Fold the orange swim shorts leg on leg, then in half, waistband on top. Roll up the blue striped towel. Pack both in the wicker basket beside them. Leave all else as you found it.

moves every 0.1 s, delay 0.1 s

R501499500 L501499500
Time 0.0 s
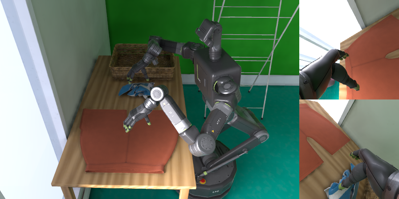C538 R481725583500600500403500477096t515488623i521606624m504606625r487607622l472604602e509699665 L484722480500600500597500523096t515512623i521394624m504394625r487393622l472396602e558717443

B501503498
B504512493
B508525486
B512537480
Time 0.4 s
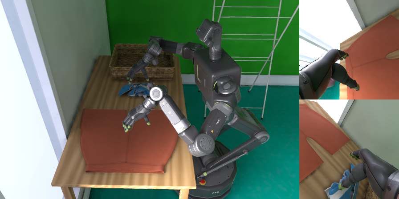C538 R481725582500600499402500479096t515488623i521606624m504606625r487607622l472604602e509699663 L482722480500600499598500521096t515512623i521394624m504394625r487393622l472396602e557717441

B515546475
B517553471
B519557468
L501498502 B520559466
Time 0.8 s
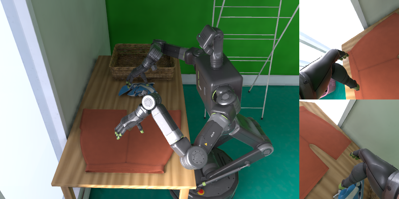C538 R481725570500600500401500485096t515488623i521606624m504606625r487607622l472604602e514699649 L475723468500600500599500515096t515512623i521394624m504394625r487393622l472396602e546717425

B519557467
B518554470
B516548474
B513539478
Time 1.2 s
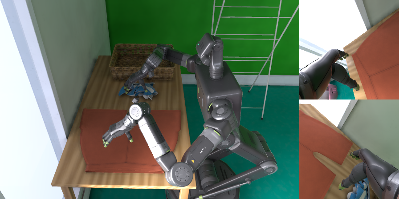C538 R478725554500600500400500496096t515488623i521606624m504606625r487607622l472604602e521699631 L461723453500600500600500504096t515512623i521394624m504394625r487393622l472396602e529717405

B509529483
B505518490
hold
hold
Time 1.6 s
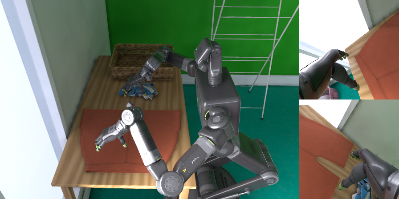C538 R477725548500600500400500501096t515488623i521606624m504606625r487607622l472604602e523699622 L456723447500600500600500499096t515512623i521394624m504394625r487393622l472396602e519717395

hold
hold
hold
hold
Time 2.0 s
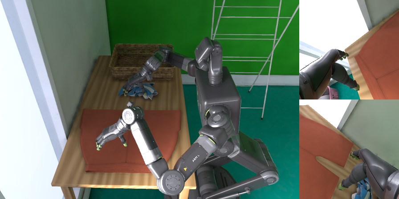C538 R477725549500600500400500500096t515488623i521606624m504606625r487607622l472604602e523699622 L456722448500600500600500499096t515512623i521394624m504394625r487393622l472396602e519717395

hold
hold
R494502501t500501500i500499500m500499500r500499500l500499500 L498502501t500499500i500501500m500501500r500501500l500501500
R485505501t500505501i500498501r500497500l500498501 L495506502500499500500t500495501i500502501r500504500l500502501
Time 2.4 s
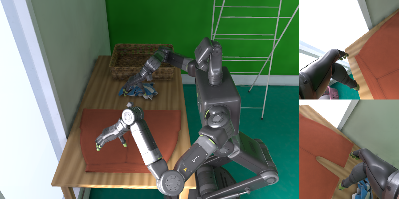C538 R477725548500600500400500500096t515488623i521606624m504606625r487607622l472604602e523699621 L456722448500600500600500500096t515512623i521394624m504394625r487393622l472396602e519717394

R478509501t500516504i500492503m500495501r500497500 L492509503500498500500t500484504i500508503m500505501
R475510501t500504501i500496501m500497500 L491510503500498500500t500497501i500504501m500503500r500502500
R472511501500499500500m500501500r500497500l500498501 L489512503500497500500t500499500i500502500m500499500r500503500l500502502
R470511501t500502500i500501500m500501500r500495500l500496502 L489513504t500495500i500501500m500499500r500505500l500504502
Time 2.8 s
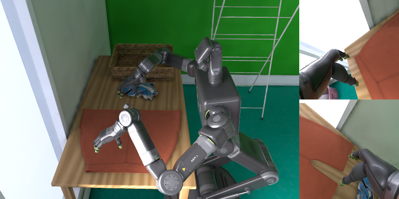C538 R467729549501600500400501500088t515496625i521597627m504603626r488603622l472602603e522701620 L452727449501600500600499502088t515503626i521403627m504398626r488397622l472397603e518719396

R466513502500499501500t500498500i500505499m500498500r500498500l500501500 L488514504500497501500t500499499i500498498m500504499l500501501
R464514502t500501500i500500499m500493500r500495500l500498501 L487515504500497501500t500498499i500499498m500507499r500505500l500503502
R461515502i500495499m500491500r500495500l501495502 L485517504500497500500t500502500i500496499m500499500r500501500l500499500
R460516501500499501500t500504500i500494499m500494500 L485517505500497500500t500489501i500501500m500501501r500502500l500502501
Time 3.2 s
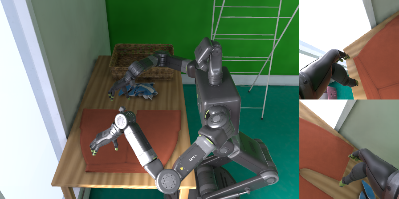C538 R455734549501600500400501499089t515495625i521599626m504601626r488599622l472601604e518704616 L447732450500600500600500506084t515501625i521404627m504400625r488402622l472402605e517721399

R459516502t500507499i500496498m500496499r500495500l500496502 L485518505500496501500t500496500i500499499m500506500r500504500l500503501
R459516502t500507500i500495499m500496500r500495500l500494503 L485517505500496501500t500496499i500506499m500509500r500505500l500504502
R459515502t500494499i500496500m500495500r500495500 L485517504500497500500i500507499m500511500r500505500
R459516501500499501500t500489498i500495500m500495500r500495500l500493502 L485517505500497500500t500498499i500509499m500505500r500505500l500504502
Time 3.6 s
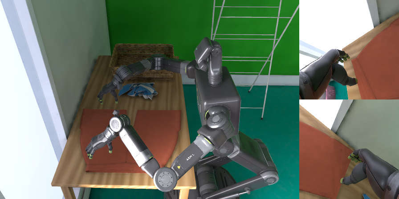C538 R435742550501600500400501498073t515503625i521590625m504593625r488591622l472593608e513707610 L439741453500600500599500511074t515496625i521407626m504406625r488407622l472405607e515724403

R460515501i500496500m500495500r500495500l500495501 L485517504500497501500t500496500i500503500m500505500r500505500
R462514501t500496499i500496500m500495500r500495500l500495500 L486516505500497501500t500495500i500504500m500505500r500505500l500504501
R464512502i500496500m500495500r500495500l500497500 L487515504500497500500t500495500i500505500m500505500r500505500l500506501
R467512502500499501500i500495500m500495500r500495500l500496500 L488513504500497500500t500496500i500504500m500505500r500505500l500506500
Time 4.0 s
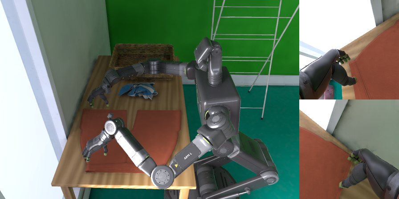C538 R420748551501600500400501497079t515492624i521585625m504587625r488586622l472586609e507708600 L434748454500600500599500515065t515492624i521412626m504413625r488413622l472410609e513727408

R470511501m500495500r500496500 L489512503500497501500t500496500i500505500m500505500r500505500l500505500
R474509500t500506501i500499500m500499500r500496500l500497500 L491511503500498501500t500496500i500502500m500501500r500505500l500505500
R477507500t500518502i500494499m500497499 L492509502t501485498i500508499m500503499
R482505501t500505500i500498500m500497500 L494507502500499500500t500497500i500503500m500503500l500502500
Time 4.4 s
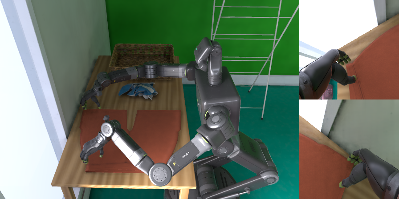C538 R407754552501600500400501496073t515493624i521581625m504582625r488581622l472582609e502708589 L429753456500600500598500519054t515487624i521419626m504418625r488419622l472417609e512728412

R490503500t500505499 L497503502t500492499i500506499m500505499
Rt500505499 L500500501500499501500t499505501i500499500m500502500
R501498500t500510499m500499500
R502498501500500501500t500512500
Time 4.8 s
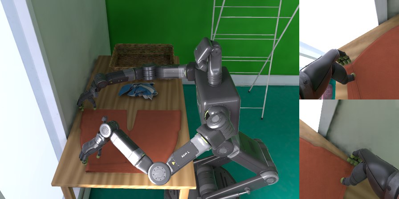C538 R402756552501600500400501496060t515504625i521579625m504579625r488579622l472581609e500708583 L427756457500600500598500520041t515480624i521424625m504422625r488421622l472419609e511729414

Rt501510500i500494500m500497500
R501499500t500502500i501500500m500499500
Rt500505500i500498500m500499500
Rt499500500i500503500m500501500
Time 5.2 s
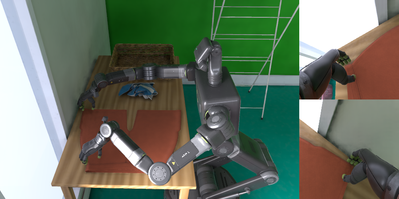C538 R402756552500600500400500496047t515515624i521576626m504577625r488579622l472581609e500708584 L427756457500600500598500520047t515484624i521422625m504422625r488421622l472419609e511729413

Rm500501500 L501497500
Rt500499500
Rt500499500
hold
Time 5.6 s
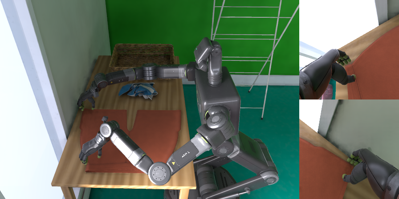C538 R402756552500600500400500496047t515516624i521578625m504578625r488579622l472581609e500708583 L427755456500600500598500520047t515484624i521422625m504422625r488421622l472419609e511729413

hold
R501501500 L501502500
R501504500 L500505500
R501507500 L499508500
R500509500 L499509500
R500510500 L499510500
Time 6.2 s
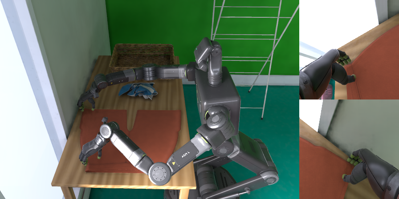C538 R402757552500600500400500496048t515515624i521578625m504578625r488579622l472581609e500709583 L426757456500600500598500520047t515484624i521422625m504422625r488421622l472419609e511730414

R501509499 L499509500
R501507500 L499507500
R501505500 L500505500
L500503500
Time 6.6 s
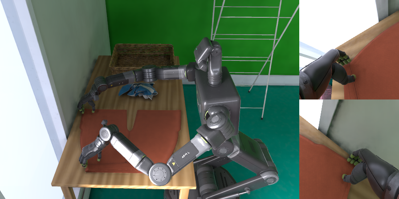C538 R401762552500600500400500496048t515515624i521578625m504578625r488579622l472581609e500710582 L425762456500600500598500520047t515484624i521422625m504422625r488421622l472419609e512731414

hold
hold
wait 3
R502498500
R503498500
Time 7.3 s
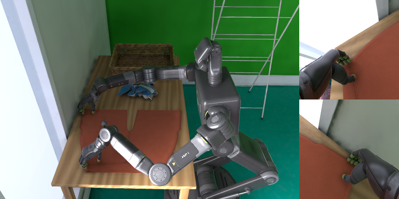C538 R401763552500600500400500496048t515515624i521578625m504578625r488579622l472581609e500711581 L425763456500600500598500520047t515484624i521422625m504422625r488421622l472419609e512732414

hold
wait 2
L501499500
R501500500 L501501500
R501502500 L501502500
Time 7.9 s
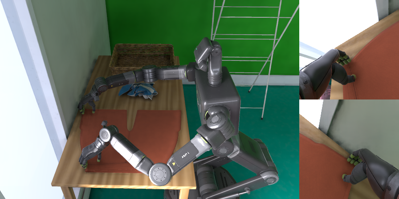C538 R402762551500600500400500496048t515515624i521578625m504578625r488579622l472581609e500711582 L425763456500600500598500520047t515484624i521422625m504422625r488421622l472419609e512732414

R501503500 L501503500
R501502500 L501502501
R502502500 L501502501
R502502500 L501502500
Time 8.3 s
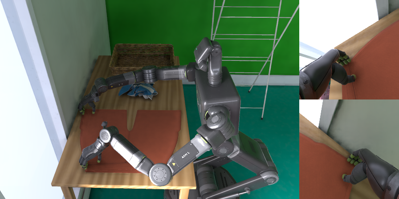C538 R402764552500600500400500496048t515515624i521578625m504578625r488579622l472581609e500711582 L425764456500600500598500520047t515484624i521422625m504422625r488421622l472419609e512732415

R501502500 L501503500
R501502500 L501502500
R501503500 L501503500
R501504500 Lm500499501
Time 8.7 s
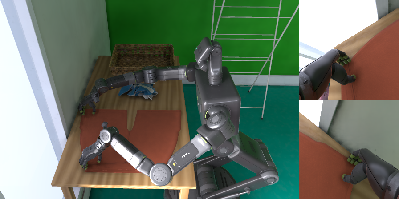C538 R402765551500600500400500496048t515515624i521578625m504578625r488579622l472581609e500712581 L425765456499600500598501520047t515484624i521422625m504422625r488421622l472419609e512733415

Rm500501500 Lt501501500
L501503500
hold
Rt501500500
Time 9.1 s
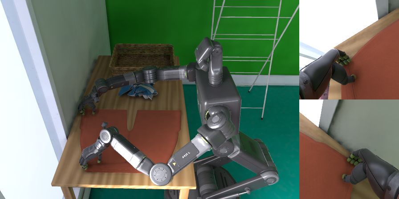C538 R402765551500600500400500496048t515515624i521578625m504578625r488579622l472581609e500712581 L425765456499600500598501520047t515484624i521422625m504422625r488421622l472419609e512733415

Rt501502500i500498500m500499501r500498500l500498500 Lt501499500i500502500m500501500r500503500l500502500
Rt501508499i500496499m500499500r500494500l500494500 Lt501493499i500504500m500502500r500507500l500506500
R502503500t501517498i500492499m500496500r500494500l500494500 Lt501484498i500507499m500504499
Rt502522496i500489498m500495499r500495500 Lt502479496i500510499m500506499l500504500
Rt502521495i500489498m500493499r500496500l500497500 Lt502479496i500510499m500507499r500503500l500503500
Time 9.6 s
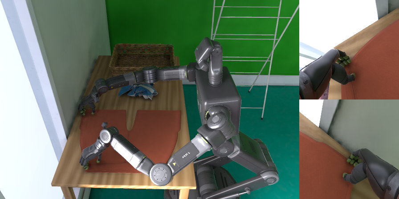C538 R402765551500600500400500496036t515524623i521573625m504576625r488574622l472575609e500712581 L425765457499600500598501520036t515477623i521427624m504425625r488427622l472425609e512733415

R501502501t501512497i500492499m500494499r500495500l500495500 Lt501487497m500506499r500504500l500505500
Rt499502500i500496500m500496500r500495500l500494500 Lt500497500m500505500r500506500l500506500
R502502502t499496502i500500501r500495500l500495500 Lt499504502r500506500l500506500
Rt499495502m500499501r500496500l500496500 L502502500t499506503i500500501m500502501r500505500l500504500
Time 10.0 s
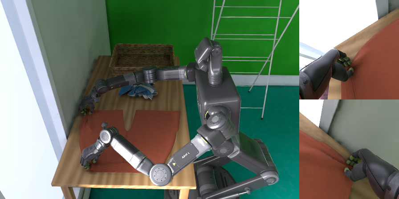C538 R402765551499600500400499496016t517536621i521565624m504569624r488568622l472570609e500712581 L425765456499600500598501520014t517462621i521434624m504432624r488432622l472430609e513733415

R502503501t499494502i500501501r500497500l500497500 Lt499506502l500503500
Rt499495502i500501501 L502503500t499505502r500503500l500503500
Rt499496502r500498500 Lr500503500l500503500
Rt499496501l500499500 Lt499504501
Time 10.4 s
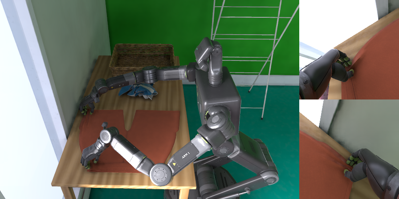C538 R402765551499600500400499496021t516531623i521566625m504569624r488565622l472566609e500712581 L425765456499600500598501520018t516467623i521435625m504433624r488436622l472435609e513733415

Rt499496501i500502501m500500501r500501500l500501500 Lt499506501i500498501m500500501r500499500l500499500
Rt499494501i500503501m500501501r500505500l500504500 Lt499508502i500496501m500498501r500495500l500494500
Rt499493501i500504500m500502500r500507500l500507500 Lt499509502i500495501m500497501r500492500l500492500
Rt499493501i500504500m500502500 Lt500509501m500496500l500493500
Rt499494501i500504500 Lt500509501i500496500
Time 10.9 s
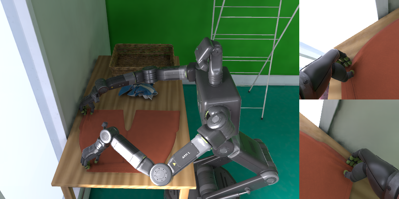C538 R402765551499600500400499496025t515528624i521567625m504569625r488568622l472570609e500712581 L425765457499600500598501520023t515470624i521433625m504432625r488433622l472431609e512733415

Rt499493501 Lt500509501
R502503501t499493501i500503501m500502501 L502503500t500509501i501497500m499498501
Rt500497501i500499501m500499501r500498500l501498500 Lt500504501i501500500m500501501r500502500l500502500
Rt500505499i500498500m500499500r500495500l501495500 Lt500498500i500502500m500500501r500505500l500505500
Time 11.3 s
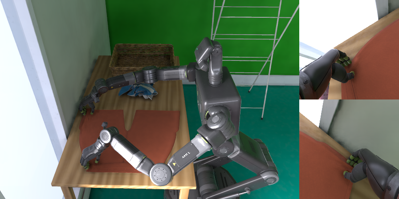C538 R402765551500600500400500496030t515525624i521571625m504570625r488571622l472573609e500712581 L425765457499600500598501520030t515474624i521430625m504429625r488429622l472427609e512733415

Rt501515497i500493498m500497499 Lt501488498i500506499m500502499
Rt502521494i500490497m500495498r500496500l500496500 Lt502480495i499510498m500504499
Rt502519494i500490497m500495498 L501503499t502477492i499512497m500506498r500502500l500502500
Rt501517494i500491498m500495499r500498500l500498500 Lt502482493i499511497m500506499r500503500l500503500
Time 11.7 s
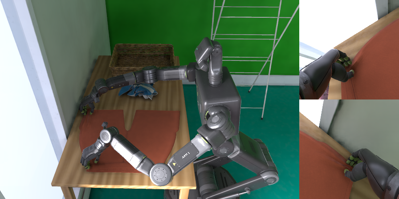C538 R402765551500600500400500496015t516536622i521565624m504567624r488566622l473568609e500712581 L425765457499600500598501520017t516465622i521435624m504431624r488434622l472432609e512733415

Rt501515494i500491497m500495499l500498500 Lt501488496i500509498m500506499r500503500l500504500
R502502502t501516493i499489497m500495499r500498500l500498500 L502502499t500492497r500503500
Rt501514494m500495499r500498500l500497500 Lt500494498i500507498r500503500l500503500
R501503501t501511496i499491498m500496500r500497500 L502503500t500498500i500505499m500502500r500503500l500503500
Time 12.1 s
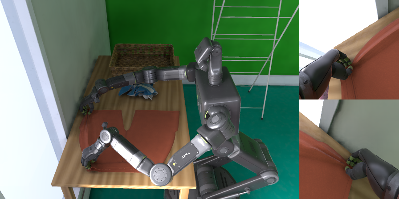C538 R402765551499600500400499496006t517542620i521562623m504564623r488564622l473565609e500712581 L425765456499600500598501520001t517454619i521439624m504437624r488437622l472436609e513733415

Rt500508498i500493499m500497500l500498500 Lt499502502i500503500m500501501
Rt500504499i500495499m500498500r500498500l500498500 Lt499505502i500502500m500500501r500502500
Ri500495499m500498500r500498500l500498500 L501504500t499505502l500501500
Lt499506502i500501500
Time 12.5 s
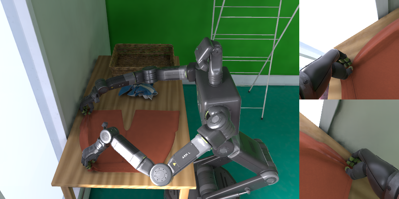C538 R402765551499600500400499496006t517541621i520562624m504563624r488561622l472563609e500712581 L425765456499600500598501520003t517456621i521440625m504438624r488440622l472438609e513733415

Rt500508498i500494499m500497500 Lt499509503i500500501m500501501r500499500l500499500
Rt501517493i500489497m500494499 Lt499504502i500499501m500499501r500501500l500501500
Rt502522490i500486496m500493498r500499500 Lt500494499i500503499m500501500r500502500
Rt502520491r500498500l500499500 L502504500t501486495i500507497m500503499l500502500
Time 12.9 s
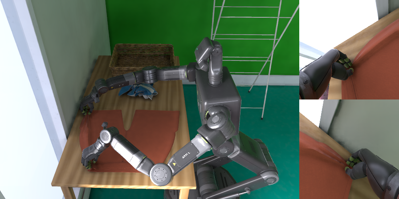C538 R402765551499600500400499496005t517541622i521561625m504562624r488560622l472561609e500712581 L425765456499600500598501520008t516462623i521441625m504438625r488440622l472439609e513733415

Rt502520490i499486495m500493497l500498500 Lt501485494i500508497m500504498r500502500l500502500
Rt502522489i499485494m501492497r500498500 Lt502484493i500509497m500505498
R502503502 Lt502481491i499512496m500506498
Rl500499500 Lt503478489i499513495m500507498
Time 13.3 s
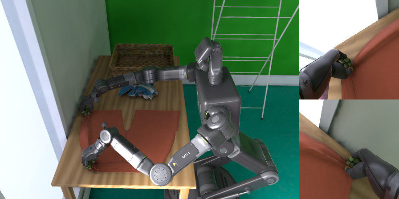C538 R402765551499600500400499496004t517542622i521561625m504561624r488557622l472559609e500712581 L425765457499600500598501520001t516457622i521442624m504440624r488443622l472441609e512733415

Ri500484494 Li499514495r500501500
R502504501t502522489m500492497 L502503499t503477488l500501500
Li499515494m501507497r500501500
Rr500499500 Lr500501500
Rm500492497
hold
Rt501523489 Ll500501500
hold
R503501501l500499500 L502502499t504476488
R503497501m501492497 L502500499
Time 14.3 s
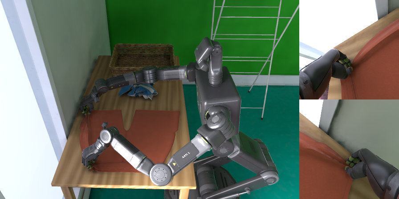C538 R402765551499600500400499496003t518543622i522561625m504561624r488556622l472559609e500712581 L425765457499600500598501520000t515456622i520441624m505441624r488444622l472443609e513733415

R503492501 L502498499
R504486501i498483494r500499500 L502495499500501499500
R504482501m500491497 L503493499m500507497
R505481501 L503491499500501500500
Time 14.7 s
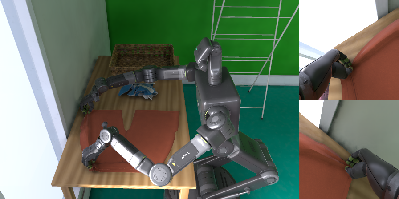C538 R402763551500600500400500496003t518543622i522561625m504561625r488556622l472558609e500711583 L425765457500600500598500520000t515456622i520441625m505441624r488444622l472443609e512733415

R505481500t501523488l500499500 L503491500r500501500
R506480501i499482493r500499500 L503490500500501500500
R507479500t502524488 L504490500
R508477500m501491496 L504490499499501500500
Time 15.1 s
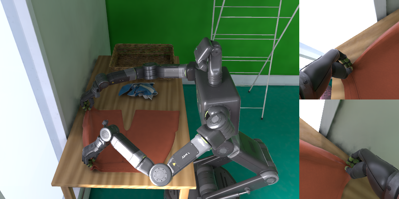C538 R404755552500600500400500496002t517543622i522561625m503560625r488555622l472557609e501708586 L426761457500600500598500518000t515456622i519441625m504441624r488445622l472443609e512731414

R509476500 L504490499
R511476500l500499500 L504489500500502500500
R513475500 L505489500
R513474500 L505489500
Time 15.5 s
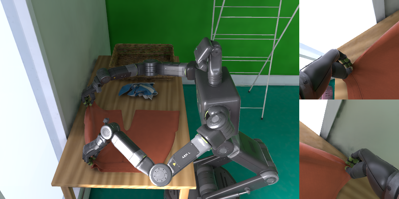C538 R407747551500600500400500496002t518543622i523561625m503559625r488555622l472557609e502704590 L427758456500600500599500517000t515456622i519441625m504441624r488445622l472443609e512730413

R515475500r500499500 L506489500500501500500
R516476500500501500500 L507489501
R517476500 L508489501500502500500
R517478500 L507489500i501516494
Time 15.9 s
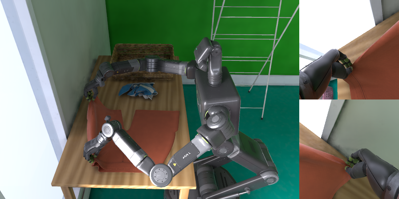C538 R413736551499600500400499497002t518543622i523561625m503559625r488554622l472556609e503700596 L430753456500600500599500515000t515456622i519441625m504441624r488445622l472443609e512729411

R518478500 L507489500500501500500
R518480499499501499500 L508490500500501500500
R518482500 L508490501500502500500
R519483500 L508490501m500507498
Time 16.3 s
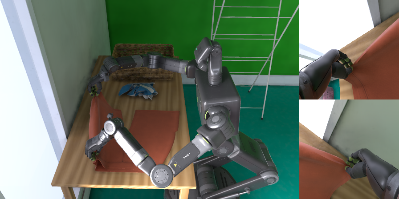C538 R420727551499600500400499498002t518543622i523561625m503559625r488554622l472556609e506697600 L432749457499600500599501513000t517456622i522441625m504441624r488445622l472443609e513728410

R520483500 L508491501500501500500
R521484499 L508491500500502500500
R521486500 L508492500i498517494m500507497r500501500l500501500
R520487500 L507492500500501499500
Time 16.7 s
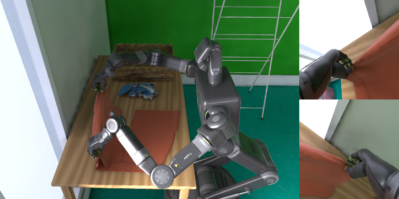C538 R428721551500600500400500498002t518543622i523561625m503559625r488554622l472556609e508695604 L435745457499600500599501510000t517456622i522441625m504442625r488445622l472443609e513727409

R519488500500501500500 L507493501500502499500t502476488
R518489500 L507493500500502500500t502475487m501508497
R518491500 L507494500
R517492500e503501504 L506495500500501500500i497518493r500501500l500501500
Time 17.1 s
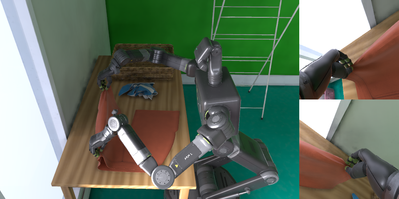C538 R436716551499600500400499499002t518543622i523561625m503559625r488554622l472556609e510693608 L438743457500600500600500508000t517456622i523441626m504442625r488446622l472444609e513727407

R515493499 L506495501
R513494500 L505496500500501500500
R510495500 L504497500500501500500
hold
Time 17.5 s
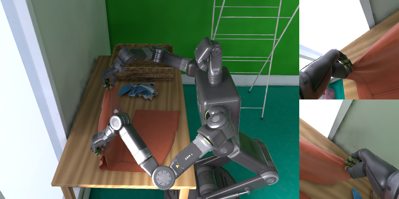C538 R442714551500600500400500499002t518543622i523561625m503559625r488554622l472556609e512693610 L440741457500600500600500507000t516456622i520441626m504442625r488447622l472445609e514726407

hold
hold
hold
L501498500
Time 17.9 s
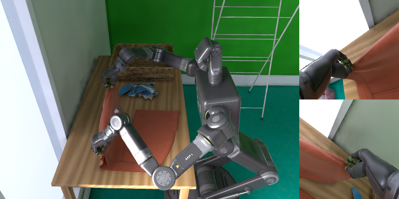C538 R443713551500600500400500499002t518543622i523561625m503559625r488554622l472556609e512693611 L441741457500600500600500506000t516456622i520441626m504442625r488447622l472445609e514726406

hold
hold
hold
hold
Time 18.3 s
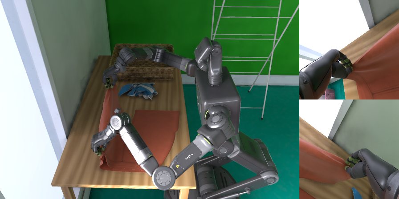C538 R443713551500600500400500499002t518543622i523561625m503559625r488554622l472556609e512693611 L441741457500600500600500506000t516456622i520441626m504442625r488447622l472445609e514726406

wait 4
B498500500
B489500500
B476500500
B463500500
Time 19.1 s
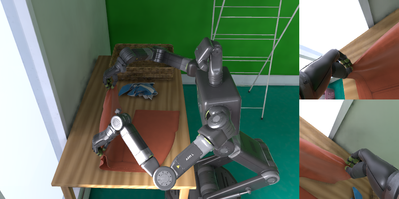C538 R445714551500600500400500499002t518543622i523561625m503559625r488554622l472556609e514693611 L443742457501600500600499506000t516456622i520441626m504442625r488447622l472445609e516726406

B452500500
B444500500
B440500501
B441500501
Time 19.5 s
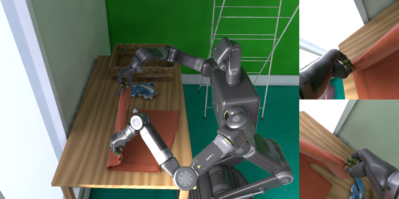C538 R468713551500600500400500499002t518543622i523561625m503559625r488554622l472556609e535692611 L466741457500600500600500506000t516456622i520441626m504442625r488447622l472445609e536726406

R498501500 B445500500
B452500500
B463500500
B475500500
